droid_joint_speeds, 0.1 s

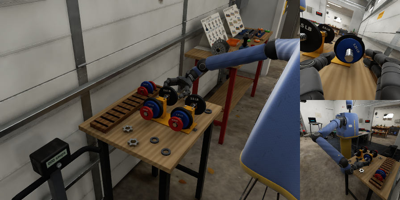R joints 64 53 -89 77 -27 73 115, 773 -253 106, -18 98 -4, 95 19 24, 85, tips 0 -55 177, 15 53 178, -15 52 178. Torso joints 738. Base. Camera -73 807 831, 60 -62 -50, -71 -70 1

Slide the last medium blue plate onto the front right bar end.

[0.66, 0.03, -0.87, 0.11, 0.45, -0.26, -0.99, 0.53, 0.000, 0.000, 0.000, 0.000, -0.042, 0.000, 0.000, -0.036, 0.000, 0.003, 0.000, 0.000, 0.00]
